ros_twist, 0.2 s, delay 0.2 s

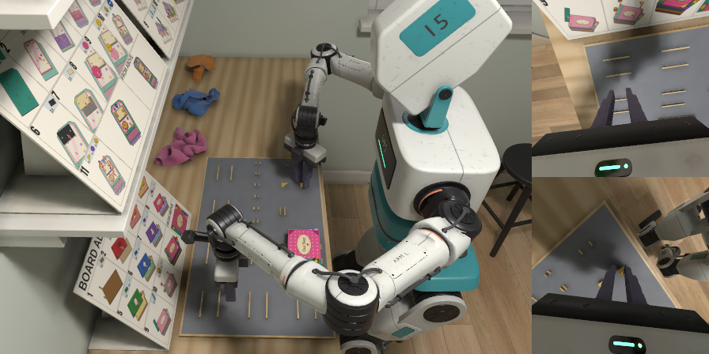R 318 -180 827, -1 0 -100, -71 71 0, 22. L 507 246 884, 0 0 -100, 1 -100 0, 27. Base. Camera 417 828 1863, 1 -70 -71, -100 -2 1

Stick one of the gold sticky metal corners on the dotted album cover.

right_twist: {linear: {x: 0.000, y: 0.000, z: 0.000}, angular: {x: 0.00, y: 0.00, z: 0.00}}
right_gripper: {position: 0.016}
left_twist: {linear: {x: 0.000, y: 0.000, z: 0.000}, angular: {x: 0.00, y: 0.00, z: 0.00}}
left_gripper: {position: 0.027}
cmd_vel: {linear: {x: 0.000, y: 0.000}, angular: {z: 0.00}}
